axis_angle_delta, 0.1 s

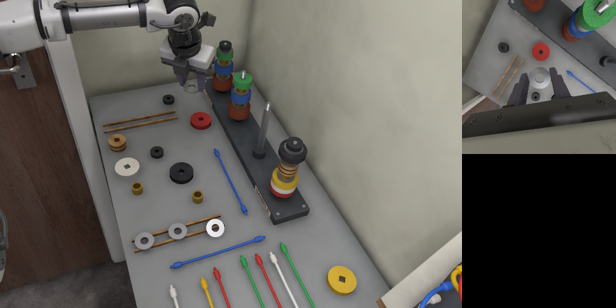R 823 129 966, 25 7 -97, 30 -95 0, 39. Base. Camera 250 -369 1555, 57 36 -74, 61 -79 8

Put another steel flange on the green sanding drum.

position: 3.0 -3.7 2.2; rotation: 0.01 0.00 -1.00 4.5; gripper: 2.8
